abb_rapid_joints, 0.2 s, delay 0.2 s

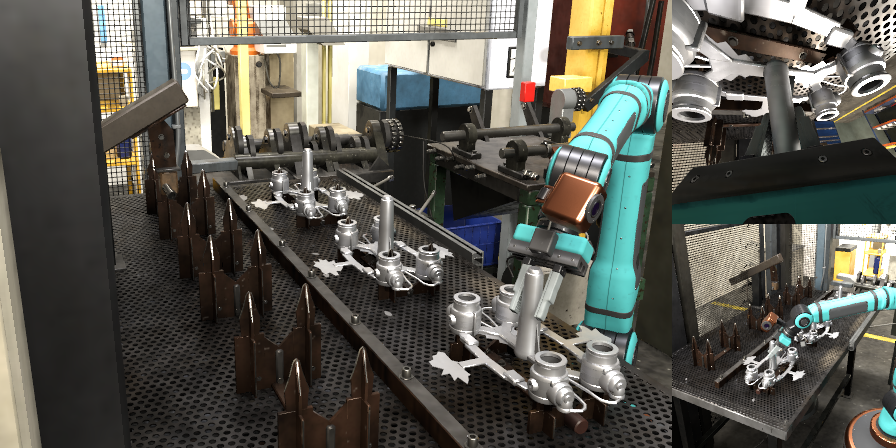R joints -84 -5 103 -9 45 14, 161 675 1018, 17 58 -80, -96 29 0, 30. Camera 33 1710 1480, 37 -87 -31, -92 -40 1
MoveAbsJ [-83.5,-4.6,103.2,-8.6,45.1,14.5], vmax, fine, tool0;
g_MoveTo 29.9;

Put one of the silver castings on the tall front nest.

MoveAbsJ [-83.6,-4.8,96.3,-7.8,51.9,13.2], vmax, fine, tool0;
g_MoveTo 0.4;
